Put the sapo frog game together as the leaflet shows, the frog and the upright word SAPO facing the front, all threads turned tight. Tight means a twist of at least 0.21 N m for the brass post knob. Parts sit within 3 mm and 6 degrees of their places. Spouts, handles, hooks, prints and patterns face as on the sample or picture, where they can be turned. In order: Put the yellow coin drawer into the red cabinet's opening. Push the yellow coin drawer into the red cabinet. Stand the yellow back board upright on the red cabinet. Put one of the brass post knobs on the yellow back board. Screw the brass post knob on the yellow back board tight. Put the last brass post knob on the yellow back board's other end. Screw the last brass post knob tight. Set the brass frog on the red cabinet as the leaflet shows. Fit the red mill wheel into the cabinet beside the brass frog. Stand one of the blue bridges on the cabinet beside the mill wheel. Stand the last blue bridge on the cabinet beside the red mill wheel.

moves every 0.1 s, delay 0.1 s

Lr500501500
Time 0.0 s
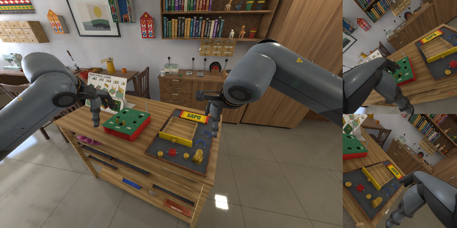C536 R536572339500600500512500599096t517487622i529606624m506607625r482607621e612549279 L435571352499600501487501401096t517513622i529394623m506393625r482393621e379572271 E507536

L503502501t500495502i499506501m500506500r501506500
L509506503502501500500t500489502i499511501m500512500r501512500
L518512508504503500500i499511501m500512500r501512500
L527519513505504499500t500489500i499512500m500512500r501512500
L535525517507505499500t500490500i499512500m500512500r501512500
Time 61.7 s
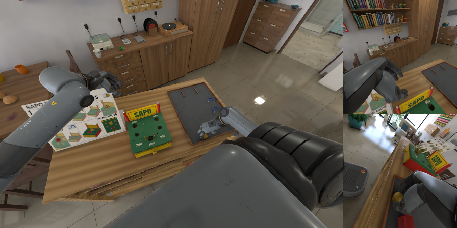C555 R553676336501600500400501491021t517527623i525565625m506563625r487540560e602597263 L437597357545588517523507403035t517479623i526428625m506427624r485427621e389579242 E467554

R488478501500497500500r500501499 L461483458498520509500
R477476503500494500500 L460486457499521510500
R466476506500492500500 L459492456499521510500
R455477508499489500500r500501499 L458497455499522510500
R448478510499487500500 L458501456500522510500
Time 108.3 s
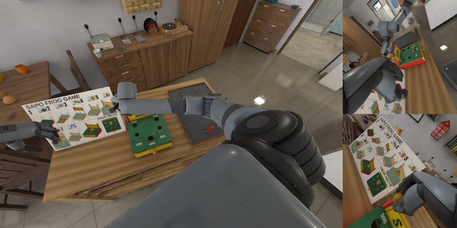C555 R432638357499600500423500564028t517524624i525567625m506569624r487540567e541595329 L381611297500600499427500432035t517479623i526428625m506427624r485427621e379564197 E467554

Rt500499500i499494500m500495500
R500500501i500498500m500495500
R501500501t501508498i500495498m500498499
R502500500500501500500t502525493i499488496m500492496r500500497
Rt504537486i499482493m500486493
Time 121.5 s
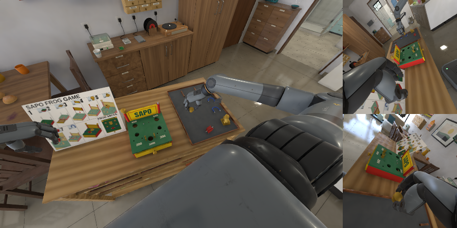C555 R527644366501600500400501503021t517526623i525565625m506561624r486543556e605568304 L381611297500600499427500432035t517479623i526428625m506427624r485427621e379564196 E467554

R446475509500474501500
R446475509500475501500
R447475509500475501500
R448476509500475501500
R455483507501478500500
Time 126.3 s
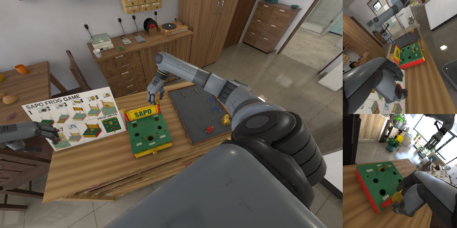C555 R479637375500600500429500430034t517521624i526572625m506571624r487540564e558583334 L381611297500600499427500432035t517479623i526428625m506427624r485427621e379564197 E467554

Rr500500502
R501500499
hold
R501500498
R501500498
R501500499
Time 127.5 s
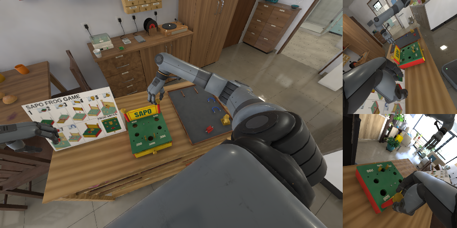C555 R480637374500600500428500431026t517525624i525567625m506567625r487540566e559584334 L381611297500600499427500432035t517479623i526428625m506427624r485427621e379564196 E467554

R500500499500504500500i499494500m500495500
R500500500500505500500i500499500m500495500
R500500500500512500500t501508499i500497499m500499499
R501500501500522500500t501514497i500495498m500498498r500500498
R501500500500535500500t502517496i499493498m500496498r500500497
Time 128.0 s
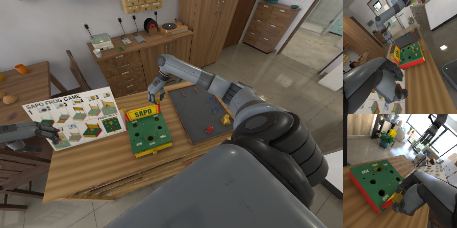C555 R480637374501600500418501443023t516524624i525563625m506563625r487540566e562584333 L381611297500600499427500432035t517479623i526428625m506427624r485427621e379564197 E467554

R500500500500547501500t502513497m500496498r500500497
R500500500500551501500t502510498i499493498r500500497
R500500500500551501500t502512497m500495498r500500497
R499500500500551501500t502513497i499491497m500494498r500500497
R499500500500550500500r500500497e500527479
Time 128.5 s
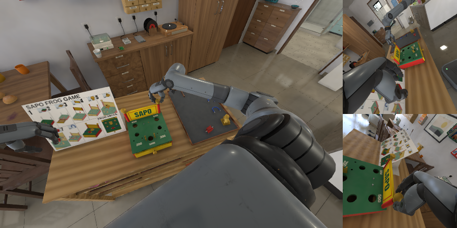C555 R480638374501600500404501529022t516526623i525564625m506564624r487540561e578587323 L381611297500600499427500432035t517479623i526428625m506427624r485427621e379564197 E467554

R500500500500552500500
R500500500501554500500t503513497i499492498r500501498
R500500501501554500500
R500500501500555500500
R501500501500555499500r500501499
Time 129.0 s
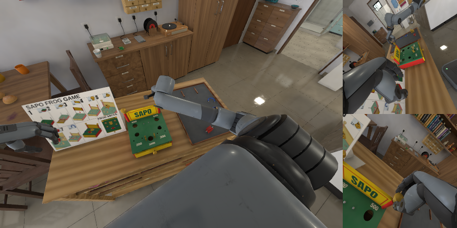C555 R480638375499600500473500596022t516526623i525564625m506564624r487541558e570604313 L381611297500600499427500432035t517479623i526428625m506427624r485427621e379564197 E467554

R501501501500554499500e447515500
R501501500500545499500
R501500500500533499500r500501499
R501500500499519499500
R500500500499507499500
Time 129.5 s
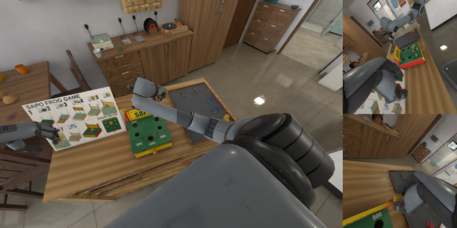C555 R480637375499600500553500585022t516526624i525563625m506563624r486543557e545612312 L381611297500600499427500432035t517479623i526428625m506427624r485427621e379564197 E467554

hold
hold
Rt502512498i499493498m500496499
R501500500500497500500t501505499i500497499m500498499
R501500500500489500500t500499500i500501500m500501500
R500500499500479500500t500499500
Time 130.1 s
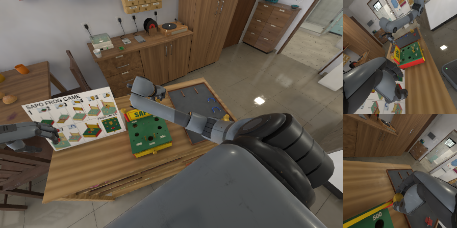C555 R480637375500600500552500585022t516525624i525564625m506564624r486543557e544611312 L381611297500600499427500432035t517479623i526428625m506427624r485427621e379564197 E467554

R500500499500465500500t499499500i500502500m500502500e538493502
R500500499500454500500t500498500i500502500m500502500
R500500498500449500500t500496500i500505500m500505500r500500501
R500500498500448500500i501506500m500505500r500499505
R499499499500448500500t500499500m500504500e541472509
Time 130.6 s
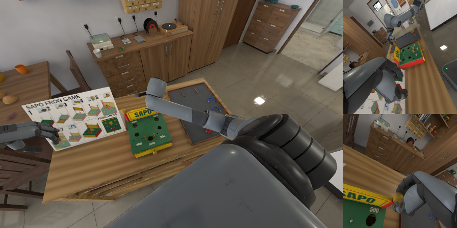C555 R480638375501600500486501599029t517522624i525568625m506567624r486543557e564607313 L381611297500600499427500432035t517479623i526428625m506427624r485427621e379564197 E467554

R499499499500448501500t500501500r500499505
R500499500500448501500r500499505
R500499500500449501500r500499504
R500499501500449500500t500501500r500499503e500470522
R501499501499450500500
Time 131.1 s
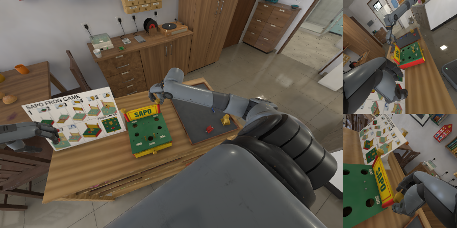C555 R480638374501600500409501542034t517521624i526572625m506571624r487541565e579589320 L381611297500600499427500432035t517479623i526428625m506427624r485427621e379564197 E467554

R500498501499450500500i500499499r500500501
R499498500499449500500
R499499499499448500500
R500499500499448500500
R500499500499448500500
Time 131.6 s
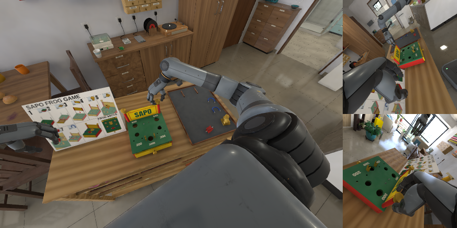C555 R480638374501600501414501450033t517522624i526571624m506571624r487540567e566583332 L381611297500600499427500432035t517479623i526428625m506427624r485427621e379564196 E467554

R499500499500448499500
R499500499500447499500
R500499499500448499500e456482510
R500499499500457499500e468477509
R500499500500469499500e478480506
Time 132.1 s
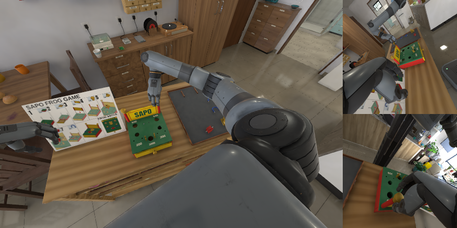C555 R480638374499600500495500400033t517522624i526571624m506571624r487540567e541577339 L381611297500600499427500432035t517479623i526428625m506427624r485427621e379564196 E467554

R501499500500482499500
hold
hold
hold
Rt500503500i500499500m500498500e500496501
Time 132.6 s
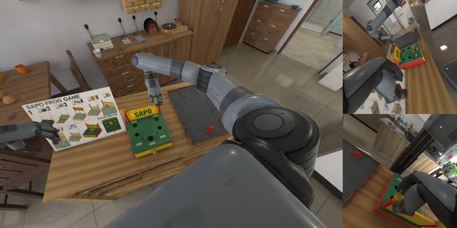C555 R480638374500600500525500403033t517522624i526571624m506571624r487540567e535572341 L381611297500600499427500432035t517479623i526428625m506427624r485427621e379564197 E467554

R499500500500502500500t500506500i500496500m500495500
Rt500502500e501496501
R500500499500502500500t500500499i500496500m500495500
R501499499500504500500i500496500m500495500
R501500499500506500500m500495500e503497502
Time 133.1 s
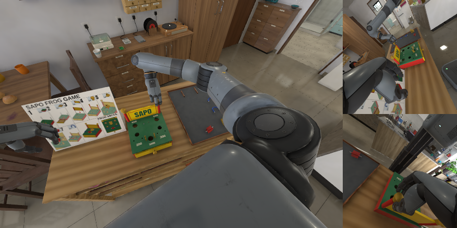C555 R480638374500600500522500402026t517524624i525567624m506566624r487540567e535570342 L381611297500600499427500432035t517479623i526428625m506427624r485427621e379564196 E467554

R500500500500512500500i500496500m500495500
R500499500500521500500t500500501i500496501m500501500
R500500500500534500500t500503500i500500499m500498499
R500500501500545501500t501509499i500499499m500496498r500500498
R500500501500551501500t502514497i500496498m500494497r500500497
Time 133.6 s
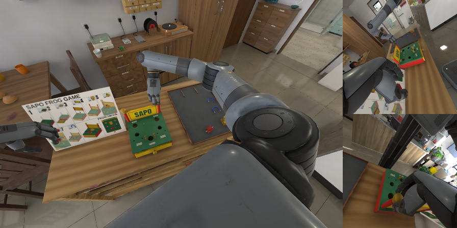C555 R480638374501600500479501402024t516523624i525564624m506563625r487540567e547571341 L381611297500600499427500432035t517479623i526428625m506427624r485427621e379564197 E467554

R501499500500552501500i500495499m500494498r500500497
R500499499500552501500t502513497i499493498m500492497r500500497
R500499499500550501500r500500497
R500499499500548501500r500500497
R501499500500546501500r500500497e534484488
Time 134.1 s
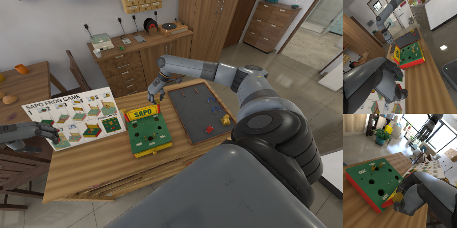C555 R480638374501600500411501454021t516525623i525564624m506562624r487540562e568570336 L381611297500600499427500432035t517479623i526428625m506427624r485427621e379564196 E467554

R501499499500542501500
R500499499500538501500r500501497e519486492
R500499498500537501500
R500499498500537501500
R500499498500539501500r500501499
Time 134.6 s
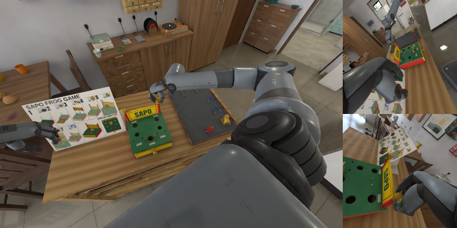C555 R480638375501600499405501531021t516525623i525564624m506562625r487541558e581564331 L381611297500600499427500432035t517479623i526428625m506427624r485427621e379564196 E467554

R499499497501542500500
R499499498501547500500
R500499498501550500500
R500499499501552500500
R500500499500552500500e462532502
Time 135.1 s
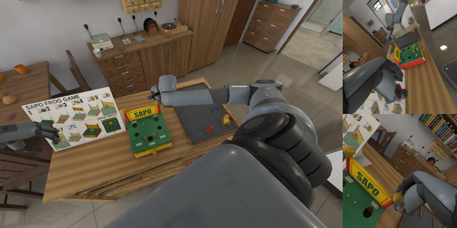C555 R480638375500600499459501591021t516526623i525564624m506563625r487542557e577580327 L381611297500600499427500432035t517479623i526428625m506427624r485427621e379564196 E467554

R500499499500552500500
R500500499500547499500
R500500499500538499500
R500499499500525499500
R499499499500512499500
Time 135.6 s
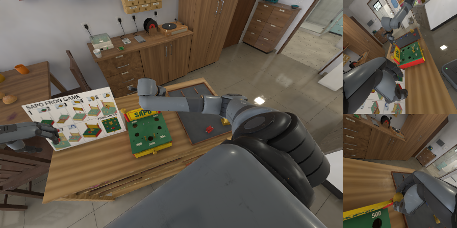C555 R480638375499600500545501589021t516525623i525564624m506562624r487542557e557594327 L381611297500600499427500432035t517479623i526428625m506427624r485427621e379564196 E467554

hold
hold
hold
R499500500500499499500t501507499i500496499m500496499
R499500500500497500500t500501500i500499500m500499500
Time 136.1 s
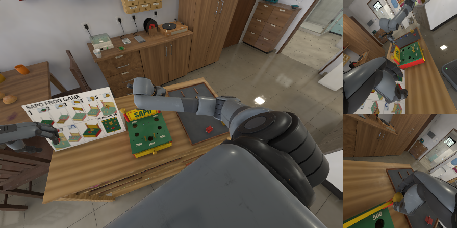C555 R480638375500600500554500584021t516526623i525564624m506562624r486542557e553596327 L381611297500600499427500432035t517479623i526428625m506427624r485427621e379564196 E467554

R499499500500489500500t500499500i500501500m500501500e512493503
R499500500500479500500t500499500i500502500m500502500
R499500500500465500500t500498500i500502500
R499500499500454500500t500497500i500503500m500502500e542476501
R500499499500449500500t500496500i500504500m500503499
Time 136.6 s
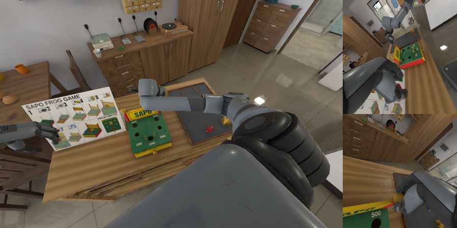C555 R480638375500600500524500597026t516523624i525566624m506565625r486542557e563591328 L381611297500600499427500432035t517479623i526428625m506427624r485427621e379564196 E467554

R500499498500448500500t500498500m500504499
R500499498500448501500t500500499r500500501e532465499
R500499499500449501500t500501500i500501500m500504500r500499505
R500498501500454501500i500501500r500499505
R500499501500458500500t501501500r500499505e502466509
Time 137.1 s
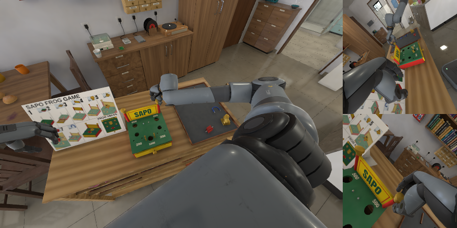C555 R479638374501600500427501568033t516521623i526571624m506571624r487541560e581570329 L381610297500600499427500432035t517479623i526428625m506427624r485427621e379564197 E467554

R501499501500461500500r500499505
R501499501500463500500r500499504
R501500501500464500500r500500503
R500499501500463500500
R500499500499460500500r500500501
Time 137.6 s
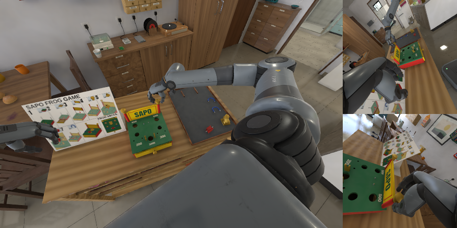C555 R480638375501600501400501502033t517522623i526571624m506572624r487540566e576562335 L381611297500600499427500432035t517479623i526428625m506427624r485427621e379564197 E467554

R500499499499456500500
R500500499500452500500
R500500499500449499500
R500500499500448499500e450508512
R500500500500448499500
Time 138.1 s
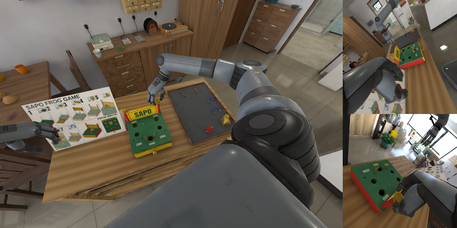C555 R480638374499600500435500424033t517522623i526571624m506572624r487540567e556569341 L381611297500600499427500432035t517479623i526428625m506427624r485427621e379564196 E467554

R501501500500448498500e447496507
R501501499501450498500
R501499500501459498500
R502500500500470498500
R502500501501485499500
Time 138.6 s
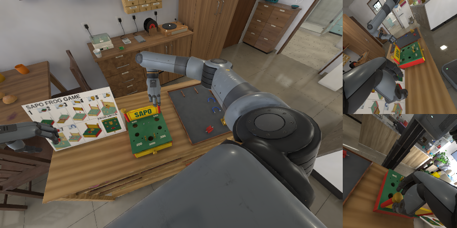C555 R480638374499600500512500401033t517522623i526571624m506572624r487540567e537568342 L381611297500600499427500432035t517479623i526428625m506427624r485427621e379564196 E467554

R501500500501495499500
hold
hold
R500500500500502500500t500502500i500497500m500497500
R500500500t500504500i500496500m500495500
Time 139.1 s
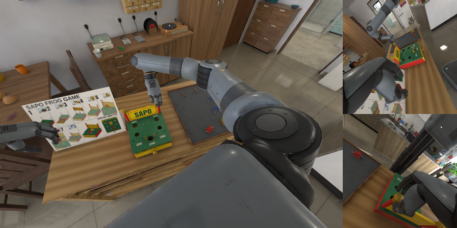C555 R480638374500600500525500403033t517522623i526571624m506572624r487540567e534568342 L381611297500600499427500432035t517479623i526428625m506427624r485427621e379564196 E467554

R501500500500502500500i500496500
R501500500500503500500t500498500i500496500m500495500
R501500500500504500500t500498500i500496500m500495500
R501500500500506500500i500496500m500495500
R500499500500512500500i500495500m500495500
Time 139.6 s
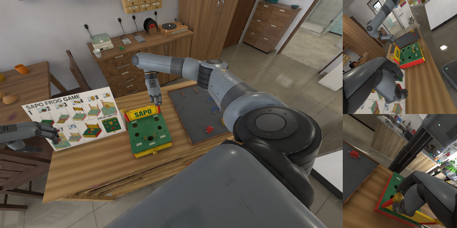C555 R480638374500600500520500402026t517522623i525565625m506565624r487540567e535568342 L381611297500600499427500432035t517479623i526428625m506427624r485427621e379564196 E467554

R500499500500521500500t500503500i500499500m500499500e514498502
R500500501500534500500t500508499i500498499m500498498r500500498
R500500501500545500500t501512498i500496498m500496497r500500497
R500500501500550501500t501512498i500494498m500494497r500500497e547498496
R500499500500551501500t502512498i499492498m500492498r500500497
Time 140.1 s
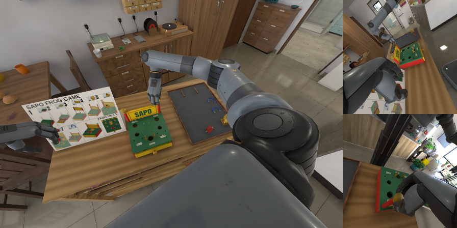C555 R480638374501600500469501405023t516525623i525564624m506563624r487540565e547568342 L381611297500600499427500432035t517479623i526428625m506427624r485427621e379564197 E467554

R500499500500552501500r500500497
R500499501500551501500r500500497e544486489
R500499501500548501500m500493497r500500497
R501500501500544501500
R501500501500541501500r500501497
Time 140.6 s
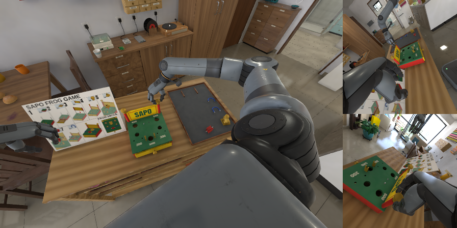C555 R480638374502600500405502470022t517525624i525564625m506563625r487540560e571562337 L381611297500600499427500432035t517479623i526428625m506427624r485427621e379564197 E467554

R501499500500537501500
R501499499500534501500
R500500499500535501500r500501499e512511491
R500500499500536501500
R500499499501538501500
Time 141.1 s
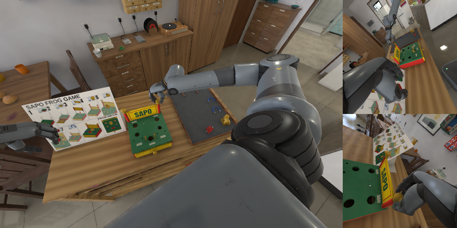C555 R480638374501600499408502540022t517525624i525563625m506563625r487542557e580560332 L381611297500600499427500432035t517479623i526428625m506427624r485427621e379564196 E467554

R500500499501543500500
R500500500500548500500
R500500500500552500500
R501500500501552500500
R501500500501552500500e462530504
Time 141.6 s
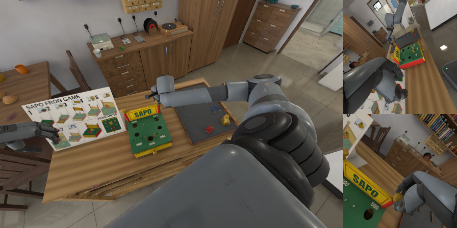C555 R480638375500600499469501595022t517525624i525564625m506563625r487542557e576576330 L381611297500600499427500432035t517479623i526428625m506427624r485427621e379564197 E467554

R501500500500551500500
R500500500500542499500
R500500499500532499500
R500500499501519499500
hold
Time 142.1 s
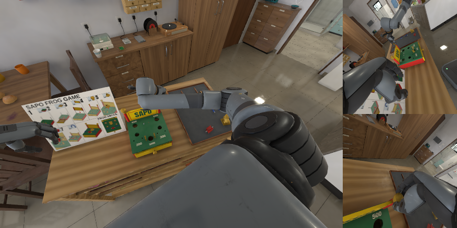C555 R480638375499600500552501586022t516525624i525563625m506563624r487542557e555590331 L381611297500600499427500432035t517479623i526428625m506427624r485427621e379564196 E467554

hold
R500500500500499500500t501508498i500495499m500496499r500501500
R500500500500497500500t500503499i500498499m500498499
R500500499500489500500t500499500i500501500m500501500r500499500
R500500499500479500500t500499500i500501500m500501500r500499500e520488502
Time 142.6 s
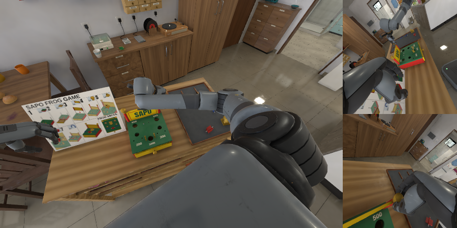C555 R480638375500600500552500585023t517524624i525563625m506563625r486543557e555590331 L381611297500600499427500432035t517479623i526428625m506427624r485427621e379564197 E467554

R500500500500465500500t500498500i500502500m500502500
R500500499500454500500t500498500i500502500m500502500
R500499498500450500500t500495500i501506500m500506500r500500501e541471497
R500499499500448500500t500498500m500506500r500499505
R499499499500447500500t500501500r500499505
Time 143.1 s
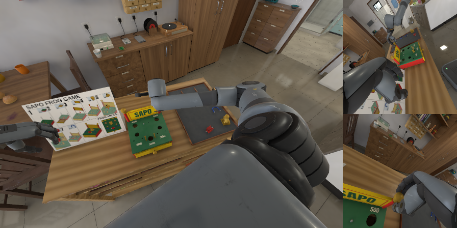C555 R480638375501600500486500599030t517521624i525568625m506567625r487542557e572580331 L381611297500600499427500432035t517479623i526428625m506427624r485427621e379564197 E467554

R500499499500449501500t500502500r500499506
R500499500500454501500r500499505e511462504
R500499500500457501500e498456511
R500498502500462501500r500500502e488457514
R501498503500467500500r500500501
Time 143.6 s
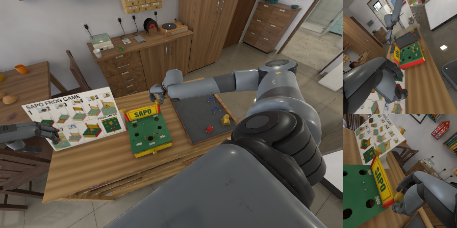C555 R479639374501600500412501548033t517522624i526571625m506571625r487540565e580560332 L381611297500600499427500432035t517479623i526428625m506427624r485427621e379564197 E467554

R501498502500470500500r500500501
R500500500500471500500e486495508
R500499500500467500500
R500499500500462500500
R499500499500458500500
